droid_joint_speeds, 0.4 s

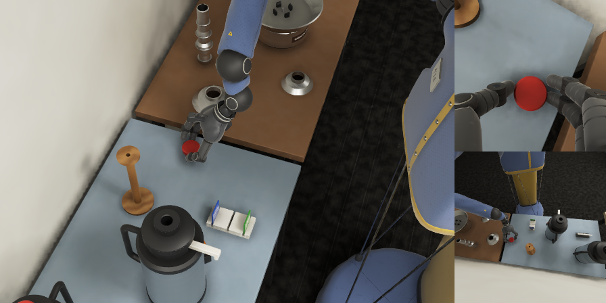R joints 89 42 -131 117 -35 -47 -133, 711 -231 34, 53 1 -85, 18 -98 10, 48, tips 0 -35 176, 15 34 177, -15 36 178. Torso joints 756. Base. Camera 516 873 1500, 5 -60 -80, -100 -8 0

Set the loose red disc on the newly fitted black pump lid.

[-0.06, 0.14, 0.40, 0.15, -0.45, 0.01, 0.08, 0.81, 0.000, 0.008, 0.001, 0.000, -0.009, -0.002, 0.000, -0.010, -0.002, 0.005, 0.000, 0.000, 0.000]
